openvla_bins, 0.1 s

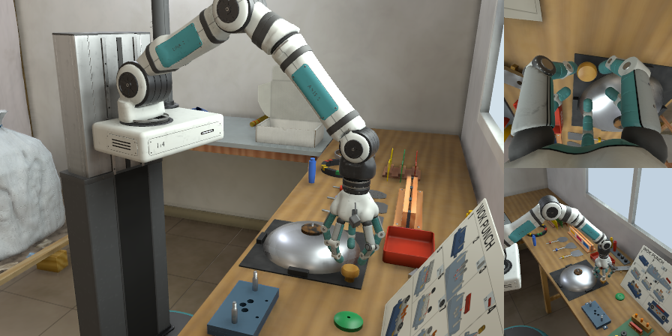R 227 191 1062, -1 95 30, -41 -28 87, 64, tips 0 -40 146, 38 -12 146, 23 32 146, -24 33 147, -38 -12 147. Base. Camera 578, 1 -95 -31

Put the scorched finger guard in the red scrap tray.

122 115 137 128 134 129 115 128 128 128 128 128 128 128 128 128 128 128 128 128 128 128 128 128 128
